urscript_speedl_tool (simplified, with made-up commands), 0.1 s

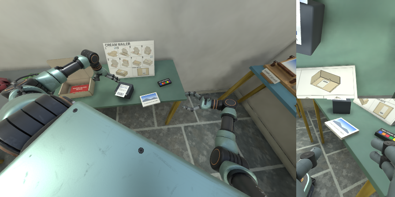R 263 589 347, -87 34 36, 34 -12 93, 79, tips 0 -48 146, 12 48 146, -12 48 147. L -325 592 527, 4 99 10, -100 4 6, 126, tips 0 96 130, 12 -96 133, -12 -96 133. Base. Head 28 58. Camera 713, 0 85 53, 100 0 0

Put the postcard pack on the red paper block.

right: speedl(in_tool([0.000, 0.000, 0.000, 0.00, 0.00, 0.00]), a=5)
right: rq_move(94)
right: set_thumb([0.000, 0.000, 0.000])
right: set_index([0.000, 0.000, 0.000])
right: set_middle([0.000, 0.000, 0.000])
left: speedl(in_tool([0.045, -0.213, -0.077, -0.03, 0.16, -0.21]), a=5)
left: rq_move(0)
left: set_thumb([0.000, 0.000, 0.000])
left: set_index([0.000, 0.000, 0.000])
left: set_middle([0.000, 0.000, 0.000])
set_base([0.000, 0.000, 0.00])
set_head([0.00, 0.00])
